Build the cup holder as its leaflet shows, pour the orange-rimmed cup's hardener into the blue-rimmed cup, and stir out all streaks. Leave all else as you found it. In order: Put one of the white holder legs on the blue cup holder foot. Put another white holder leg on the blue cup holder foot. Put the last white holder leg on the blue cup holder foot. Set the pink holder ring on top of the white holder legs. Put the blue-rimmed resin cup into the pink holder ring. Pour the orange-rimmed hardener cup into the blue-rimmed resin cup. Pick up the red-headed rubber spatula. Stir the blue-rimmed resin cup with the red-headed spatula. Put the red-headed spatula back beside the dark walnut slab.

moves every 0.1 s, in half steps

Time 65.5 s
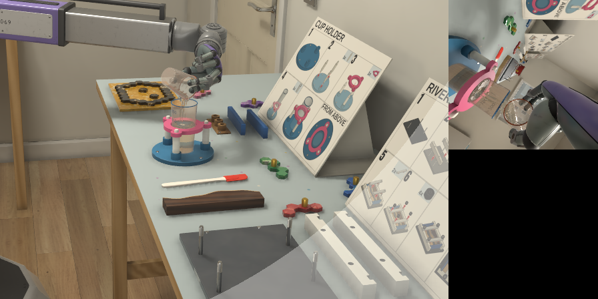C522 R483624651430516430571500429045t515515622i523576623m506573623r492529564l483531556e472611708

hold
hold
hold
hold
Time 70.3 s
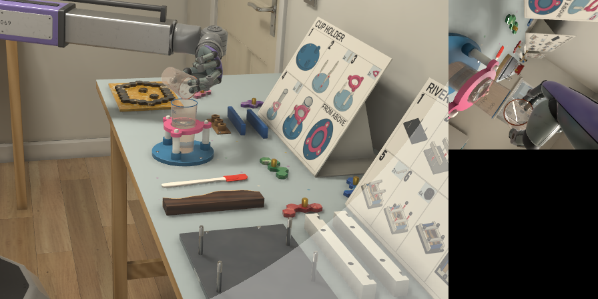C522 R483624651430514430570500429045t515515622i523576623m506573623r492529564l483531556e473612708

hold
hold
hold
hold
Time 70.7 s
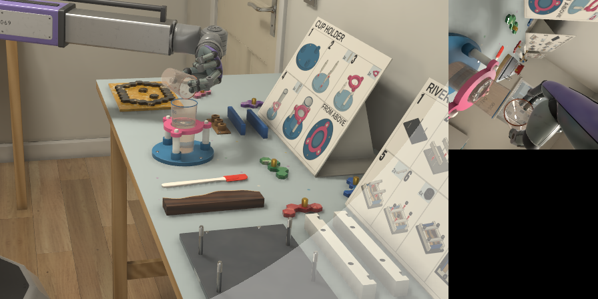C522 R483624651430514430570500429044t515515622i523575623m507573623r492529564l483531556e473612708

hold
hold
hold
hold
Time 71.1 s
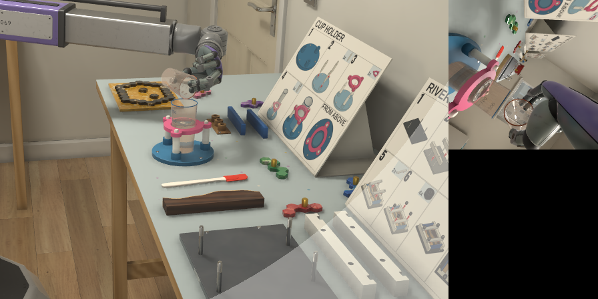C522 R483624651430514430570500429044t515515622i523575623m507573623r492529564l483531556e473612708

hold
hold
hold
hold
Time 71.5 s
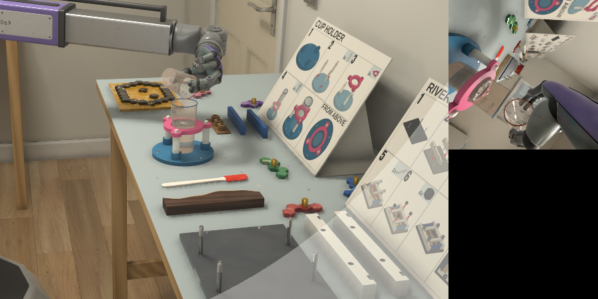C522 R483624651430514430570500429044t515515622i523575623m507573623r492529564l483531556e473612708

hold
hold
hold
hold
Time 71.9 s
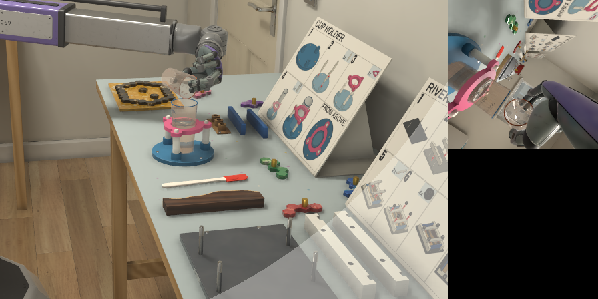C522 R483624651430514430570500429044t515515622i523575623m507573623r492529564l483531556e473612708

hold
hold
hold
hold
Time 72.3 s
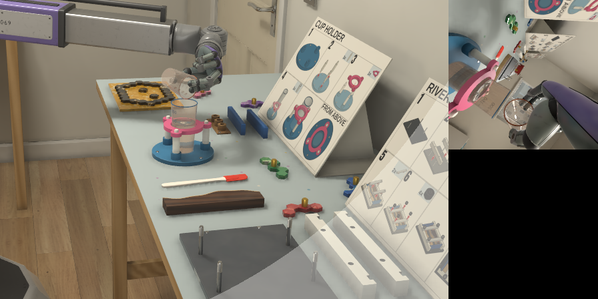C522 R483624651430514430570500429044t515515622i523575623m507573623r492529564l483531556e473612708

hold
hold
R494496497510500488500
R489494492520500478500
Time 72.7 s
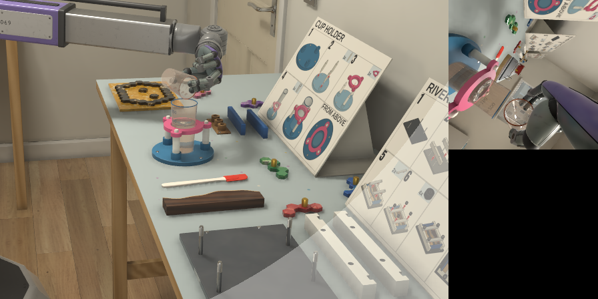C522 R483624651430514430570500429044t515515622i523575623m507573623r492529564l483531556e472611708

R483492486534500466500
R482494483543500457500
R478494480549500451500
R478496480548500449500
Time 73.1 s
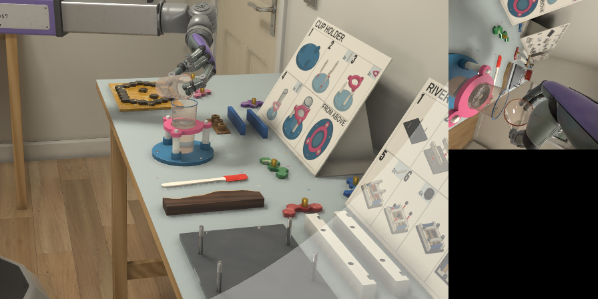C522 R480625649437547438570500429044t515515622i523575623m508573623r492529564l483531556e464597701

R478498480548500449500
R478500480550500448500t501516497i500497500m499489497
R478500480550500448500
R477500478550500448500
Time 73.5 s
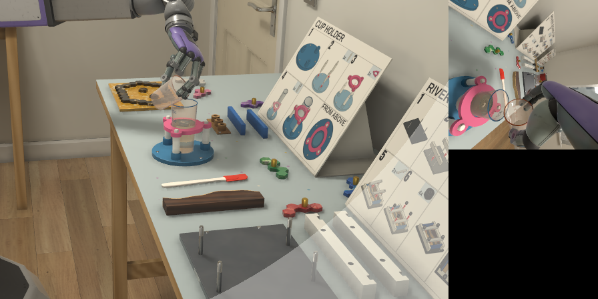C522 R477626645463585463570500429044t516515622i523575623m507573623r492529564l483531556e450585688

R477500478550500448500
R475502479550500448500
R475502479550500448500
R474504477550500448500
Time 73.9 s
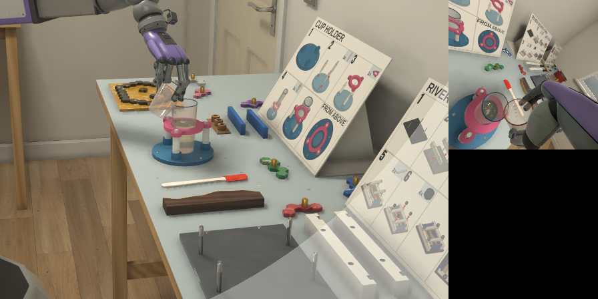C522 R474627643495600495570500429045t516515622i523576623m507573623r492529564l483531556e432581673

R475502475550498448500
R474502477547498452500
R470498487537500462500
R465496503523500476500
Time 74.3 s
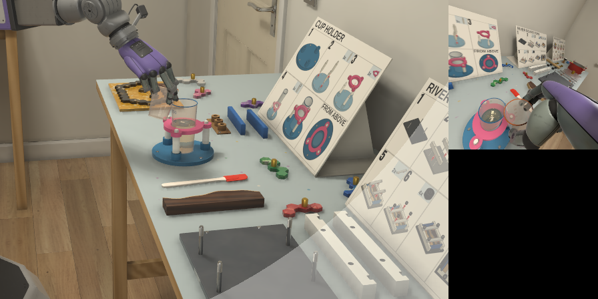C522 R470627640525593525571500429045t516515622i523576623m507573623r492529564l483531556e415585659

R463488538513500486500
R466482573
R475482606503500496500
R490486626
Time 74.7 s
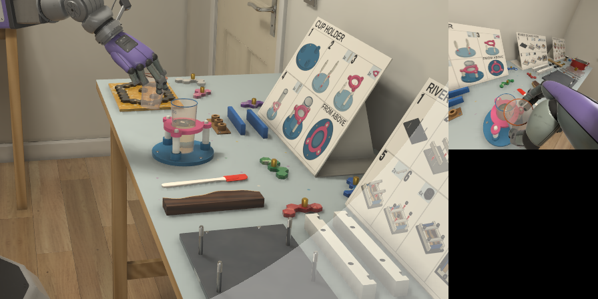C522 R464625652531590530570499429045t516515622i523576623m507573623r492529564l483531556e406585668

R514494633504500498500
R535504629504500498500
R554512623504500498500
R563514618504500498500
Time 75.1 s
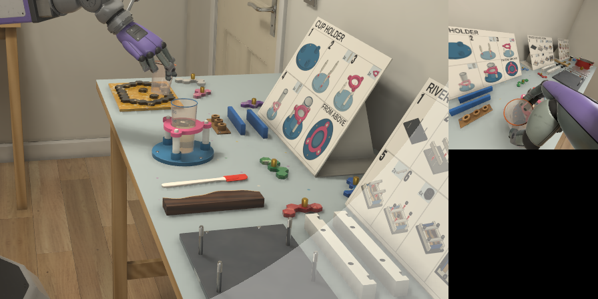C522 R470625678533589531570500429045t516515622i523576623m507573623r492529564l483531556e409586689

R572514618504498495500
R572516613504498495500
R576516611504500495500
R577516611504500495500
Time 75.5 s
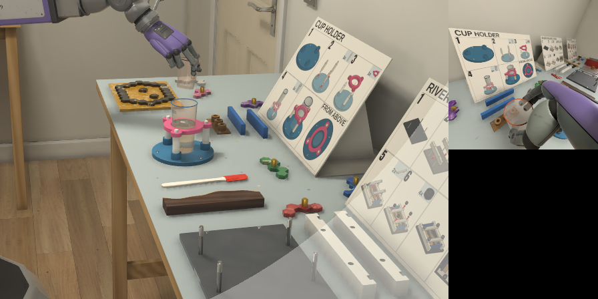C522 R484628701534588534570500429045t516515622i523576623m507573623r492529564l483531556e421590706

R577514611506500494500
R578516612506498494500
R578516612506498494500
R579514610506500494500
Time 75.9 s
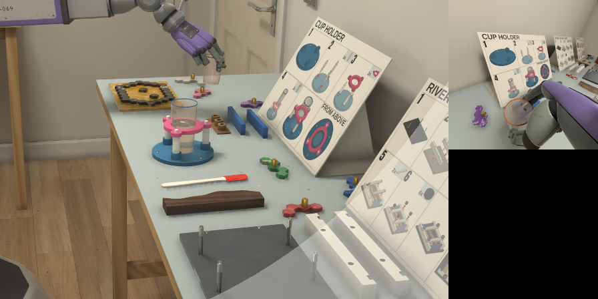C522 R500632723537585537570500429045t516515622i523576623m507573623r492529564l483531556e434593723

R579514610506500494500
R577514611506500494500
R575514610505500493500
R576514609505500493500
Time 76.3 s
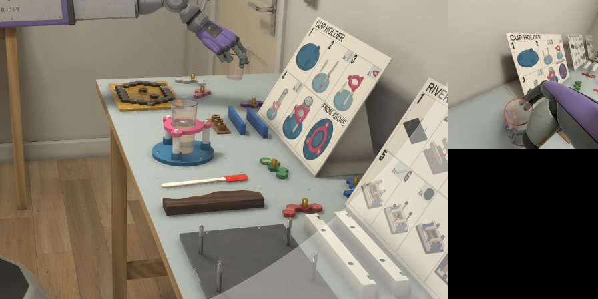C522 R515635746540583539570500429045t516515622i523576623m507573623r492529564l483531556e448596741

R576516609505500493500
R576516611508500494500
R573516611508498494500
R569516604508498494500
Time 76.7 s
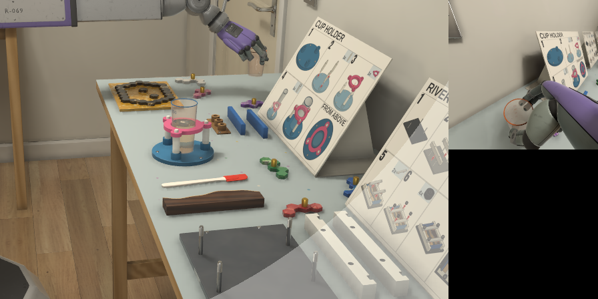C522 R530638769543580543570500429045t516515622i523576623m507573623r492529564l483531556e462601759

R560518586505500493500
R546522568
R526536540503500496500
R511550517
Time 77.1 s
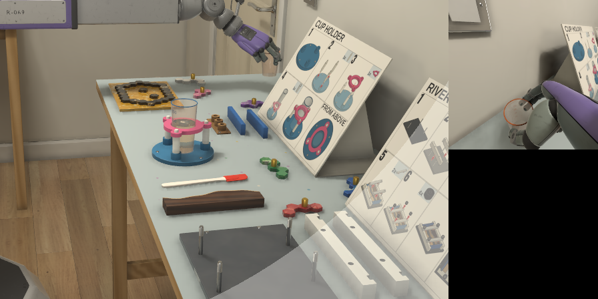C522 R540644783545577545570500429045t516515622i523576623m507573623r492529564l483531556e471607772

R501548502
R499538498
R498528496
R498518496
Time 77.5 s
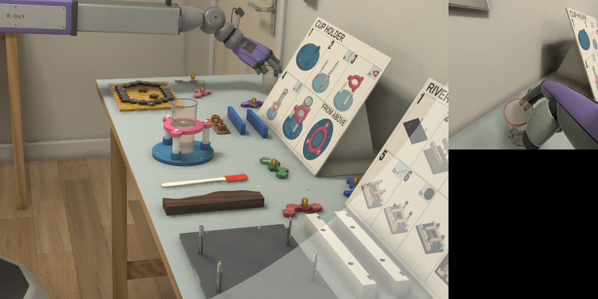C522 R541652784546577545571500429045t516515622i523576623m507573623r492529564l483531556e472614772

R498510496
hold
hold
hold
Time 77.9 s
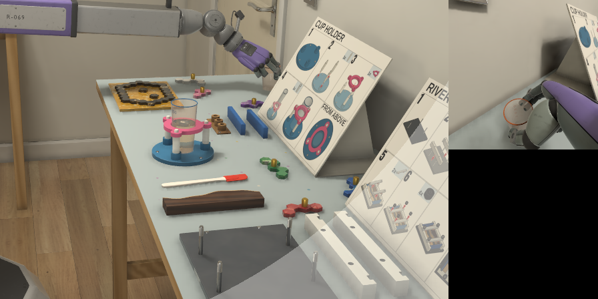C522 R541654784546577545571500429045t516515622i523576623m507573623r492529564l483531556e472616772

hold
hold
hold
hold
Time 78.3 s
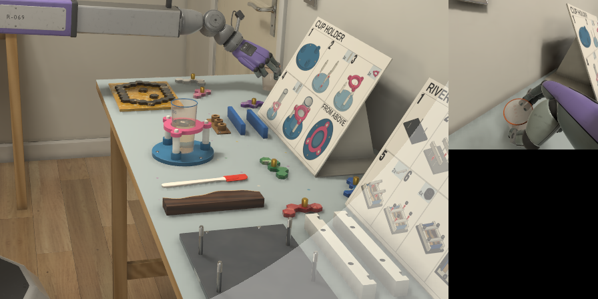C522 R541654784546577545571500429045t516515622i523576623m507573623r492529564l483531556e472616772

hold
hold
hold
Rt499513498i500497500m499491498r500500499
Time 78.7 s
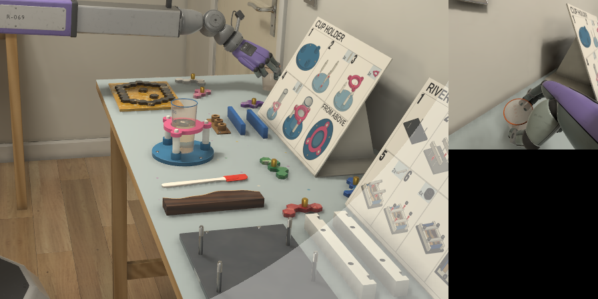C522 R541654784546577545571500429045t516515622i523576623m507573623r492529564l483531556e472616772

R497498499500498500500t500505499i500499500m500497499
R497498499500496500500t500499500i500501500m500501500r499500500
Rr499500500
R498498496502496499500t500499500r500500499
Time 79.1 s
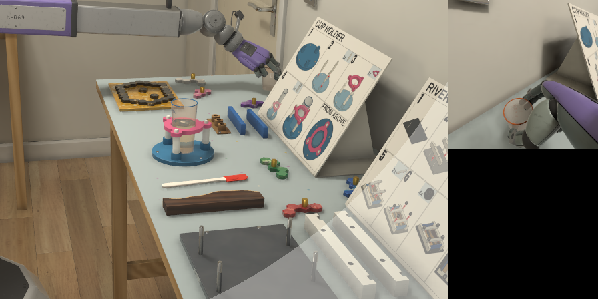C522 R541654784545577546572500430047t517514622i524577623m507575623r492529564l483531557e472616771

R498496496t500499500i500501500m500501500r500500499
R494482494t500497500i500503500m500502500
R490466490500502500500t499494500i500506500m500508500r500500503l500500502
R484452483t498492500i500509500m500512500r500499506l500501508
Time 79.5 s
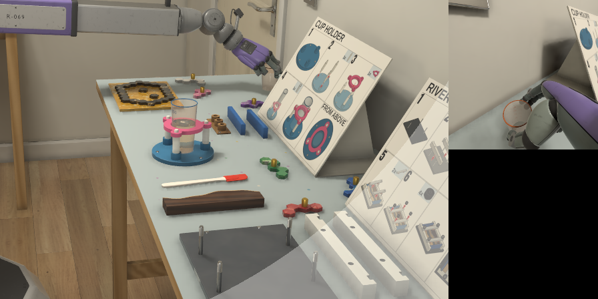C522 R540651783544577547572500431055t517510622i524581623m507578623r492529565l483530557e471613770

R482446483500504500500t498492500i500510500m499513500r499501509l500500506
R483448484t499496500l500501509
R486458487t500499500
R493474490500502500500t500501500i500501500r500501503l500501506
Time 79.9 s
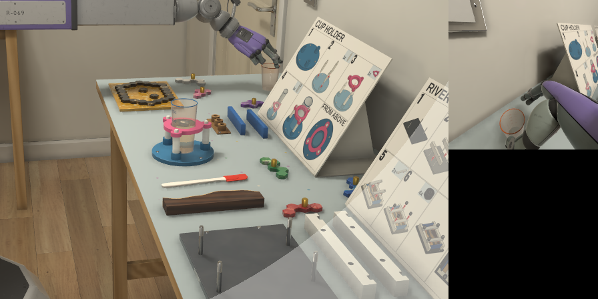C522 R537643781545577546571500430073t515503622i524590623m506590623r491530574l482531566e468606768

Rr500501503l500501502
R497496499l500501502
Rl500501502
hold
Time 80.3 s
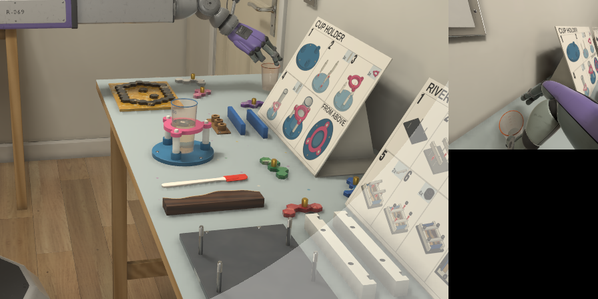C522 R537641780545577545571500429072t515504622i524591623m506591623r491531578l482532569e468604768

hold
hold
R498496496
hold
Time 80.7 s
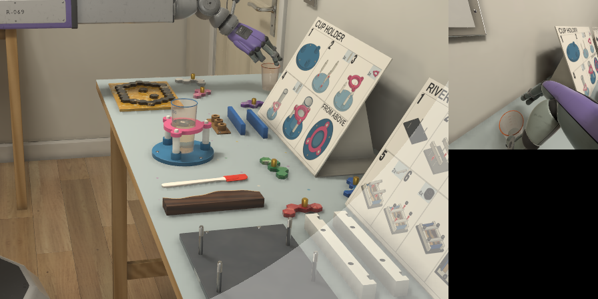C522 R537641780545577545571500429072t515504622i524591623m506591623r491531578l482532570e468604768

hold
hold
Ri500501500m500499500
Rt500497500i498504499m499488498
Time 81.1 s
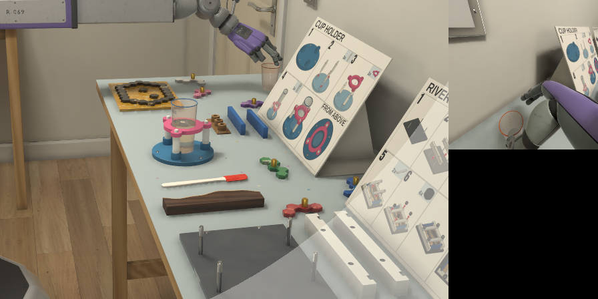C522 R537641780545577545571500429072t515504622i524591623m506591623r491531578l482532570e468604768

Rt500492500i495508498m499467489
Rt500488500i494511497m499455475
Rt500489500i494509497m501461469
Rm501479477
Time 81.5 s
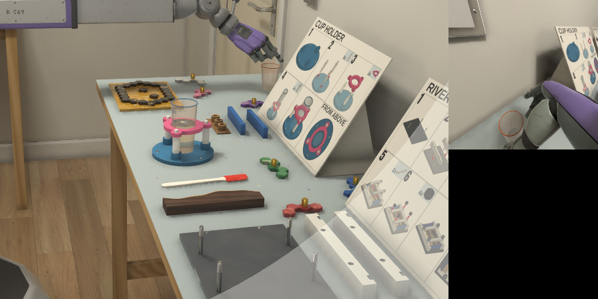C522 R537641780545577545571500429066t515492623i518602619m505544600r491531578l482532570e468604768

Rm501492488
Rm500498494
Rm500499497
R495498487t500504500i500497501
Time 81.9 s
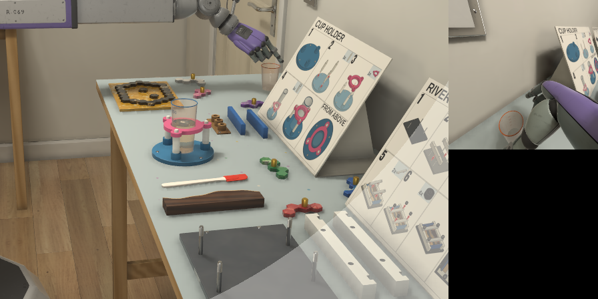C522 R537641780545577545571500429066t515490622i516603618m506537587r491531578l482532570e468604768

R493498470496502502500t500508500i500494502
R487496441494504506500t500510500i500491503
R482496416493508508500t500510499i499490502
R477498394491510509500t500508498i499490498
